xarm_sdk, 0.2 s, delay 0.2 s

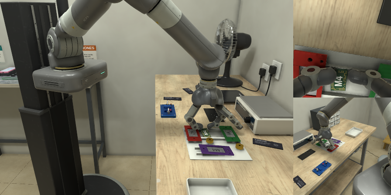R 647 37 19, 3 2 -100, 89 45 3, 17, tips 0 -21 158, 30 125 157, 0 19 160, -30 125 157. Camera 705 -758 459, -33 87 -38, 94 35 -1
arm.set_servo_cartesian([646.8, 37.0, 18.5, 178.0, 0.0, 116.5])
arm.set_gripper_position(93)
arm.move_thumb(0.0, -20.9, 157.5)
arm.move_index(30.3, 124.5, 156.8)
arm.move_middle(0.0, 19.0, 160.1)
arm.move_ring(-30.3, 124.6, 156.8)

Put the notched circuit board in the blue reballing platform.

arm.set_servo_cartesian([646.8, 36.9, 18.2, 178.0, 0.0, 116.5])
arm.set_gripper_position(0)
arm.move_thumb(0.0, -14.9, 157.5)
arm.move_index(30.3, 124.6, 156.7)
arm.move_middle(0.0, 14.0, 160.1)
arm.move_ring(-30.3, 124.9, 156.5)
